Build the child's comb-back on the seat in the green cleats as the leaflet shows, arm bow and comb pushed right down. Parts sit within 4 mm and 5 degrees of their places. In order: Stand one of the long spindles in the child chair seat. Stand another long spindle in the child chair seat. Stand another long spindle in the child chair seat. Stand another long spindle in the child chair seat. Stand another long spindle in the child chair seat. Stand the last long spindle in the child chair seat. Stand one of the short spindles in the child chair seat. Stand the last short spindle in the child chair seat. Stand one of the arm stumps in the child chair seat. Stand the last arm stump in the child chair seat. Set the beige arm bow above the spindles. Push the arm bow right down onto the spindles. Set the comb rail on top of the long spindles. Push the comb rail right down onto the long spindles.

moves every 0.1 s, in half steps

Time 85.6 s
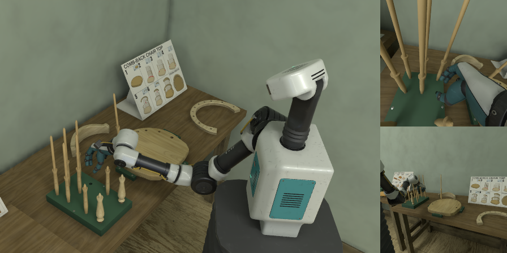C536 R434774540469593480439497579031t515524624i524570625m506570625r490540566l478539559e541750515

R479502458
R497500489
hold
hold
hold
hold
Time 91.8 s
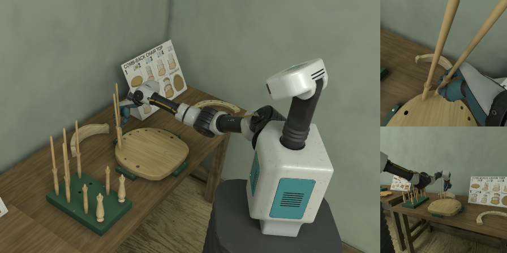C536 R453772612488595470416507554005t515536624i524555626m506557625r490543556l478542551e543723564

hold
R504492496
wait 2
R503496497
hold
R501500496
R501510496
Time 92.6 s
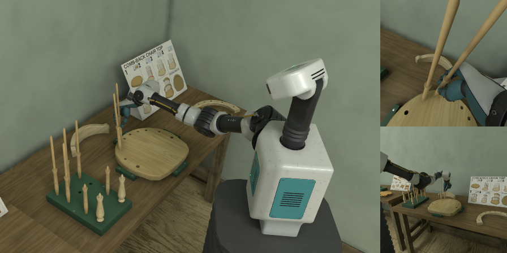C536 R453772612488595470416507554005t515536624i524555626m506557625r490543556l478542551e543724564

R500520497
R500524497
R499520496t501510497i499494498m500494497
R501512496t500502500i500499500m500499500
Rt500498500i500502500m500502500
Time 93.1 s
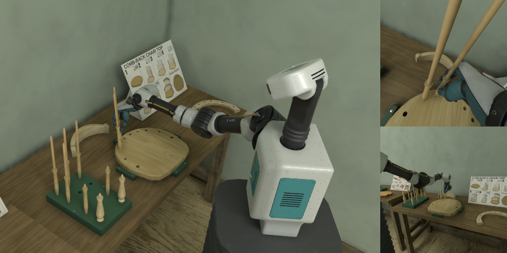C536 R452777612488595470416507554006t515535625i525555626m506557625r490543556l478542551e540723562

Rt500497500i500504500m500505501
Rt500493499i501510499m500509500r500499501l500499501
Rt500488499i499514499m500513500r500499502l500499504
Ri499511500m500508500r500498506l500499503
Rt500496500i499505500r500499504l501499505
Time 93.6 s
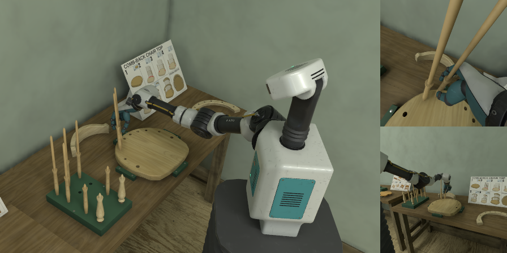C536 R452778612488595470416507554031t515523624i524569625m506570625r490542558l478540554e540724562

Rr500498506l501499504
R504494499r500499505l501499504
R513486518
R528474541
R542456540l500500501
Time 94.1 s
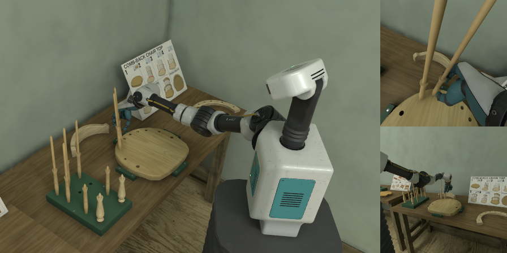C536 R454776616488595470416507554031t515524624i524570625m506570625r490540565l479539559e540721564

R551446516r500500501
R559434496500498500500
R562424482
R560420469
R547428451500502500500
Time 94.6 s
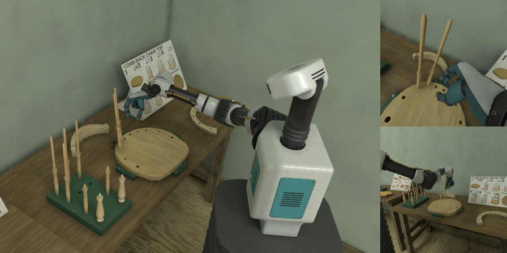C536 R468761616488595470416506554031t515524624i524570625m506570625r490540566l479539560e565717578

R530444434
R507462418499506501500
R490476404497508503500
R475488393499510504500
R467494387499510504500
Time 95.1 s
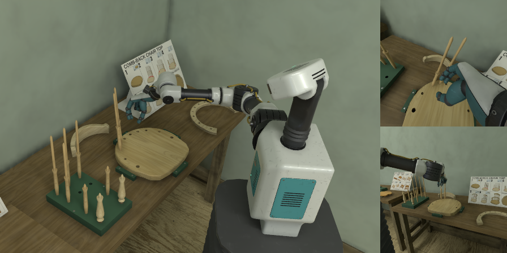C536 R469752596485595471419505558031t515524624i524570625m506570625r490540566l479539560e577708584

R463496386500512506500
R463496383501512504500
R463498383501512504500
R461498388500512503500
R458506390500512503500
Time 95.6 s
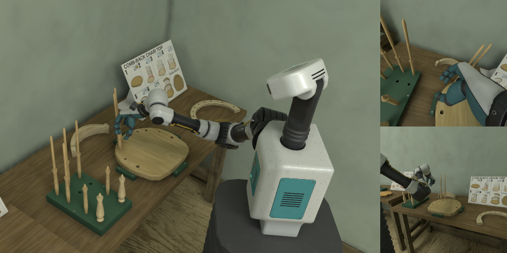C536 R459752568478594473426502567031t515524624i524570625m506570625r490540566l479539560e562739559

R453512396501510504500
R446524403501510504500
R440532412501510504500
R435542418500510503500
R432548423500510503500
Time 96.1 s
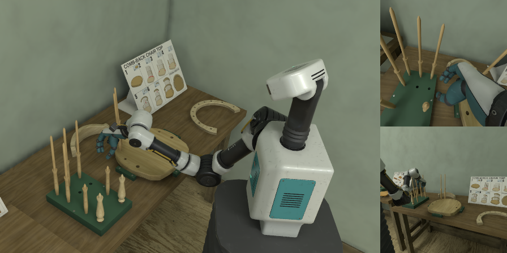C536 R444759544473593476432499573031t515524624i524570625m506570625r490540566l479539560e545751523

R428554425501512504500
R427554426501512504500
R427554426501510504500
R437546436501508504500
R461528460
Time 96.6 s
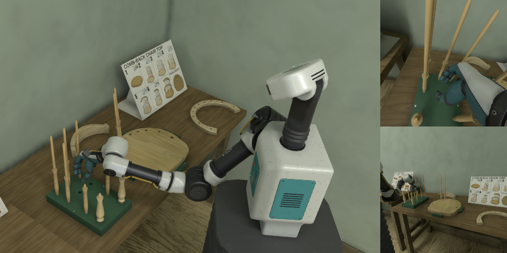C536 R426773526469593479438497579031t515524624i524570625m506570625r490540566l479539560e534746503

R488508486500504503500
hold
R504496501
hold
R501496499
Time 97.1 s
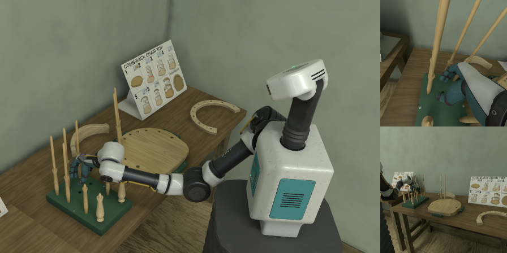C536 R424774525468593480440497580031t515524624i524570625m506570625r490540566l479539560e533746502

hold
R501498499
hold
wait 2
R487504488
R473510476
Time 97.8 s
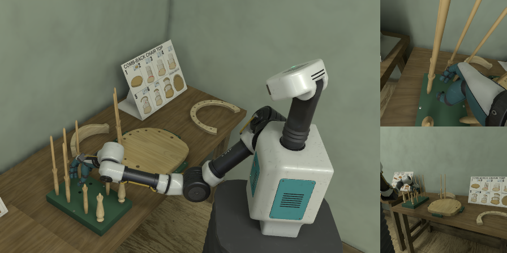C536 R423775524468593480440497580031t515524624i524570625m506570625r490540566l479539560e532745501

R467512471
R473510476501500501500t500505500i500495500m500495500
R484504485
R494500492i500495500m500495500
Rt500504500i500495500m500495500
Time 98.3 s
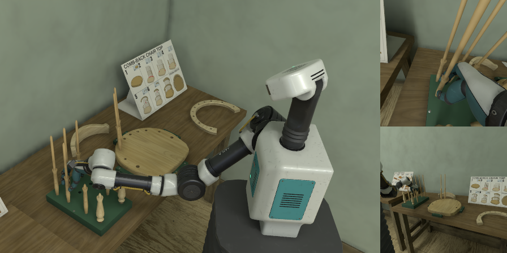C536 R417778520468593480440496580022t515528624i524565625m506565625r490540566l479539560e528741499

Rt500504500i500495500m500495500
Ri500495500m500495500
Rt500504500i500495500m500495500
Rt500504500i500495500m500495500
Rt500504500i500495500m500495500
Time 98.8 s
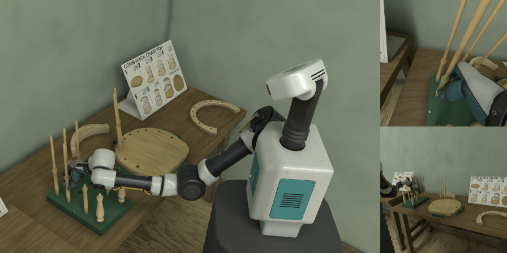C536 R417778520468593480440496580010t515533624i524558626m506557626r490540566l479539560e528741499

Rt500499500i500499500m500494500
Rt500506498i499497498m500498498r500500499
Rt501513496i498495498m499496497r500500497l500500497
R503484497l501500497
R503460497r500500497
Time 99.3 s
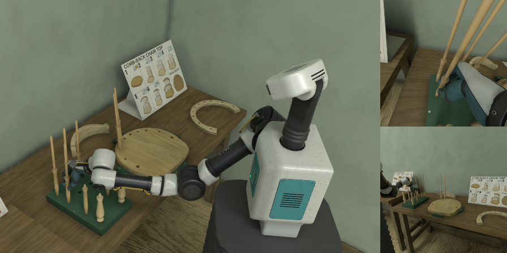C536 R417777520468593480440496580007t515534624i524557626m506556625r491540564l479539557e528741499

R501436499i499494498m500495498r500500497l501501497
R503420503
R516428524r499500497l500500498
R535448556500500497500m500494497r499500497l500500498
R551474585500500494500t502512496i499493497l500500498
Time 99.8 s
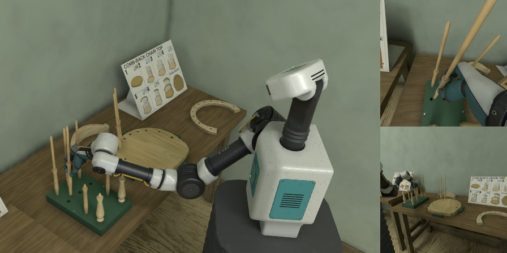C536 R420762525468593480440496580007t515535624i524557626m506556625r490540560l479540554e527741501

R557482597499500496500r500501497l500501498
R560486599499500496500t502513496l500501498
R558486598500498494500i498493498m499493497
R557486597500500494500r500501499l500501499
R558486598500500494500t502513496r500502499
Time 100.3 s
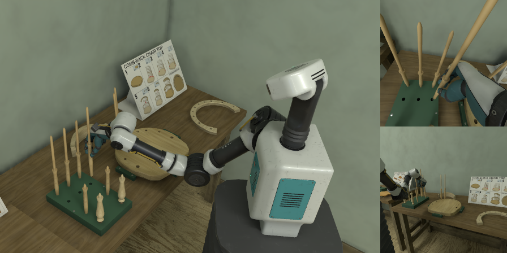C536 R434759550472594479439499580006t515535624i524557626m506556625r490541557l478541551e536746522

R558486598i498492497
R558486598501500496500t502514496
R560486599500500494500t502514495m500493496
R560486597500500494500
R558484598499500496500
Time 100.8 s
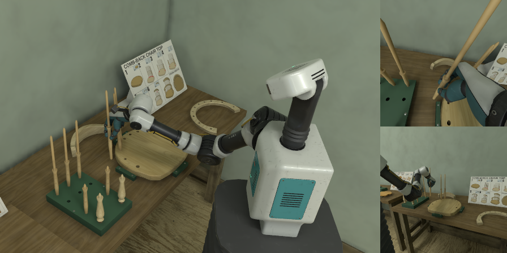C536 R449757575476595479439502580006t515535624i524557626m506556625r490543556l478542551e549742549

R557486597499500496500
R557486597501500496500
R558486598501500496500
R557486597500500497500
R551488594499500496500
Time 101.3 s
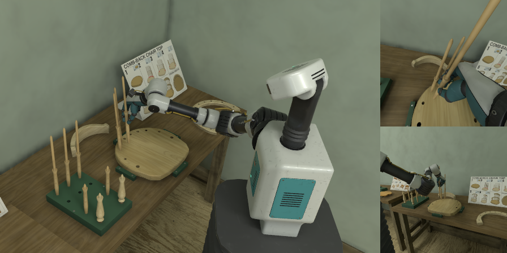C536 R463755600479596479439505579006t515535624i524557626m506556625r490543556l478542551e566726573

R536496587
R514502580500500497500
R486514567501502499500
R453528549
R434542531
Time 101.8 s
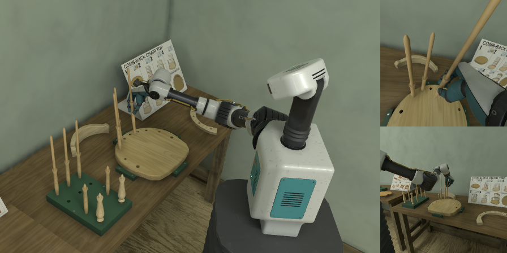C536 R464757620481596478440506580006t515535624i524557626m506556625r490543556l478542551e560722573

R435546515
R453538505
R479518499
hold
hold
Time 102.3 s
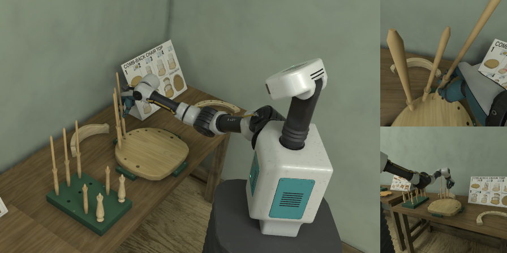C536 R454765623481596478440506580006t515535624i524557626m506556625r490543556l478542551e543723564

hold
hold
hold
R501496496
hold
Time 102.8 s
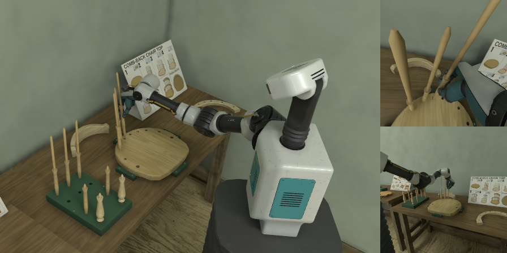C536 R454765623481596479440506580006t515535624i524557626m506556625r490543556l478542551e543723564

hold
R503494497
hold
Rt501514496i498491497
hold
R500502500
R499510504
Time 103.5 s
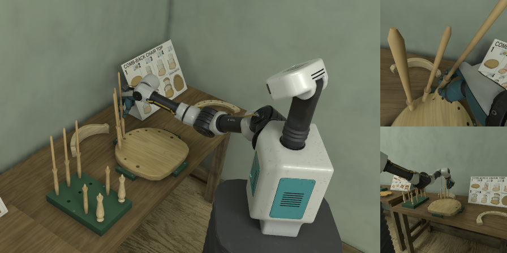C536 R454766623481596479440506580006t515535624i524556626m506555625r490543556l478542551e543723564

R497510503
hold
hold
hold
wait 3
R504496499
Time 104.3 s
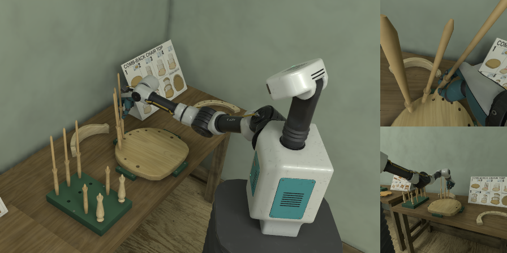C536 R453767624481596479440506580006t515535624i524556626m506555625r490543556l478542551e541723563

hold
hold
hold
R508494497
R511494500503498500500
hold
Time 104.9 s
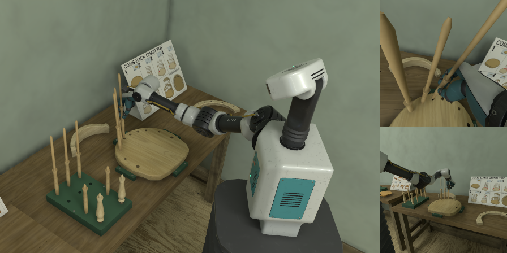C536 R454767624481596479440506580006t515535624i524556626m506555625r490543556l478542551e542723564

hold
hold
R504502496
R504510496t501514495i498491496m500494497
R504520496
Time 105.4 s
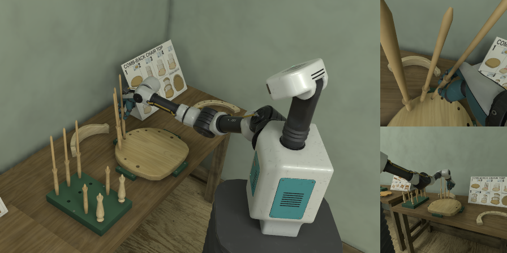C536 R455769624482596480439505579006t514535624i524556625m506555625r490543556l478542551e543724564

R504522496
R504514496
hold
hold
hold
R503514491
